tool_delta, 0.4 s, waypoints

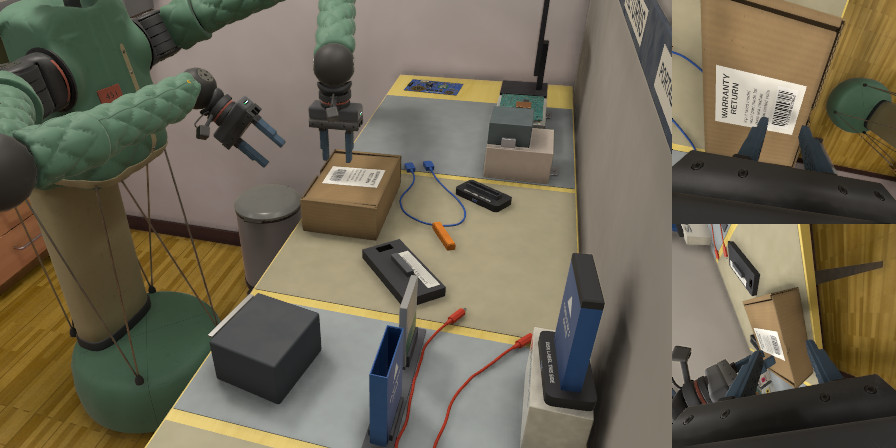R -164 564 1191, 73 64 -22, -61 77 19, 60. L -18 590 1214, 0 100 0, -96 0 29, 43. Base. Camera 711, -2 54 84, 100 4 0

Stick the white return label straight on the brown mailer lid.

R499500499 L464501451500500500527 B500500500
